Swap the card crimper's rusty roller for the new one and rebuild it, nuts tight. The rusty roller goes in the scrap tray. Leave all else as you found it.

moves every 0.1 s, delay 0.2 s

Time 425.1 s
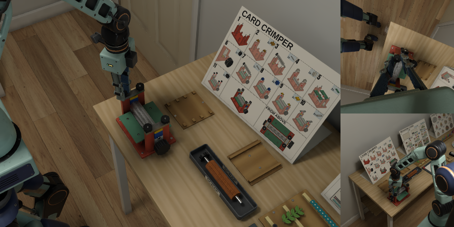C551 R460740460500600499548500588024e419606416

R500499500501551500500
R500499501501551500500
R500499501501551500500
R500499501501552500500
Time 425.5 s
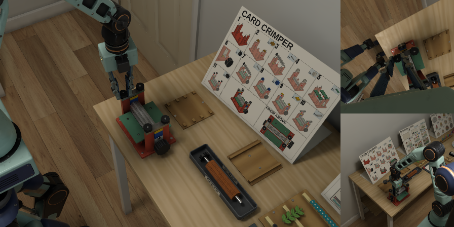C551 R460740460500600499596501529024e416605419

R500499501501550500500
R501499501501551500500
R501499501501550500500
R501499501501551500500
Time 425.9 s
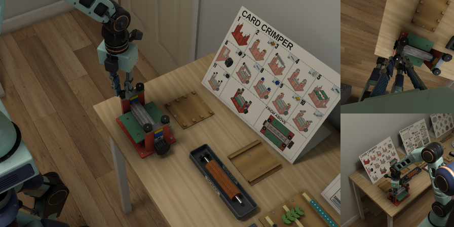C551 R460740460500600500588500453024e414605423

R501499501501551500500
R501499501501550500500
R501499501501551500500
R501499501501549500500
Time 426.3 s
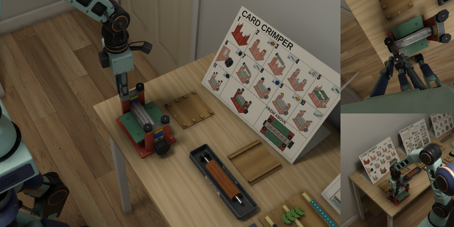C551 R460740460500600499529499404024e411605426

R501499500501540500500
R501499500501529500500
R501499500501525500500
R501499500501524500500
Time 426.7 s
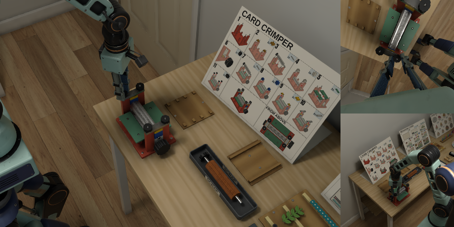C551 R460740460500600499464499407024e409605430

R501499500501524499500
R501499500501524499500
R501499500501525499500
R501499500501525500500
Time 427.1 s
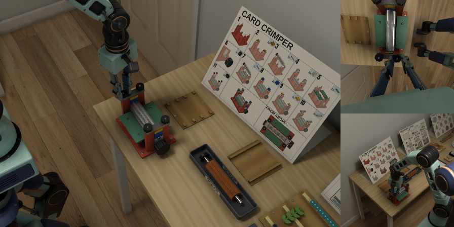C551 R460740460499600499433499426024e408605431

R501499500501525500500
R500499500501524499500
R500499500500524499500
R500499500500524500500
